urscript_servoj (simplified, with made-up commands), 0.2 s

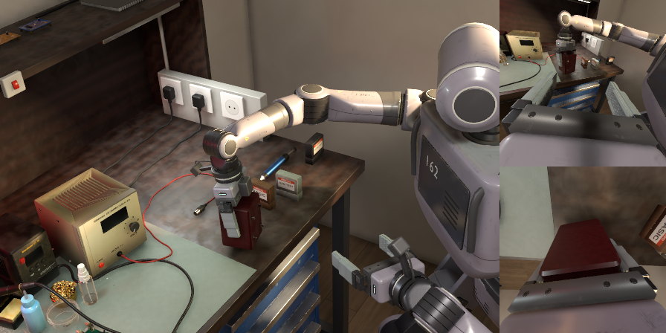R joints 94 22 -90 57 -80 97 66, 554 -180 68, -12 7 -99, -49 -87 -1, 85. L joints 18 58 -3 131 -63 51 -37, 370 151 205, 27 -95 -15, -96 -27 -5, 94. Torso joints 304. Camera 676 1004 1001, -11 -83 -55, -98 18 -8
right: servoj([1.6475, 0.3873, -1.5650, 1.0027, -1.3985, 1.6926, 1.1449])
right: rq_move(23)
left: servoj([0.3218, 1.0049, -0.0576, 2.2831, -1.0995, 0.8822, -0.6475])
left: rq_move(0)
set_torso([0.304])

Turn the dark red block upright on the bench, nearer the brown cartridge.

right: servoj([1.6408, 0.3909, -1.5665, 1.0090, -1.4018, 1.6856, 1.1468])
right: rq_move(76)
left: servoj([0.3188, 1.0052, -0.0549, 2.2843, -1.0986, 0.8820, -0.6485])
